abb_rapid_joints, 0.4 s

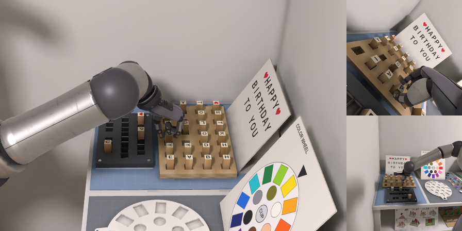R joints 128 33 42 107 -103 -67 109, 538 -148 44, 0 0 -100, 80 -60 0, 10, tips 13 23 104, 13 56 105, 6 37 62, -8 34 55. Torso joints 647. Base. Camera -194 -986 927, 53 60 -60, 77 -64 4
MoveAbsJ [128.4,32.5,42.3,106.8,-103.4,-67.1,109.0], vmax, fine, tool0;
g_MoveTo 10.4;
Set_thumb [12.7,23.2,104.3];
Set_index [12.7,55.6,104.9];
Set_middle [5.6,36.7,62.0];
Set_ring [-8.3,33.9,55.1];
Set_torso [646.6];
Set_base [0.0,0.0,0.0];

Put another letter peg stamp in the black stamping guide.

MoveAbsJ [127.9,32.4,42.0,106.8,-104.0,-66.7,109.5], vmax, fine, tool0;
g_MoveTo 6.7;
Set_thumb [12.9,26.1,104.0];
Set_index [13.2,52.0,104.0];
Set_middle [5.2,36.6,61.5];
Set_ring [-8.3,33.9,53.7];
Set_base [0.1,0.0,0.0];
